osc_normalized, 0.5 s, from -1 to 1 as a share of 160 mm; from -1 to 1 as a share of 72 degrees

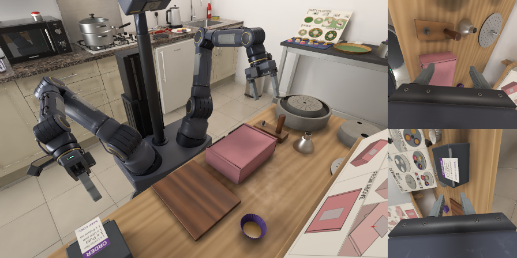R 314 -381 120, 82 9 -56, -57 3 -82, 36. L 360 288 201, 52 -11 -85, 85 8 51, 80. Base. Camera 748 -382 586, -63 50 -60, 63 77 -3

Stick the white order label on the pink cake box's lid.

[-0.067, -0.269, -0.046, -0.045, -0.077, -0.048, 0.34, -0.001, -0.002, 0.001, 0.000, 0.000, 0.000, -0.46, 0.000, 0.000, 0.000]
